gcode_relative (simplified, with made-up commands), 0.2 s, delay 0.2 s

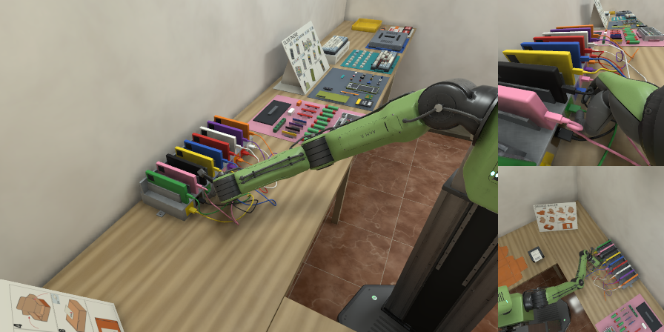R 351 -690 30, 23 -56 -80, -95 -30 -6, 8, tips 18 30 106, 18 64 108, 6 44 75, -10 40 66. Base. Camera 794 -8 789, -52 -58 -63, -73 68 -2

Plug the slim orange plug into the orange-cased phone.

G91 G1 X-6.9 Y6.6 Z7.7 A-2.3 B-0.7 C-0.5 S9.2
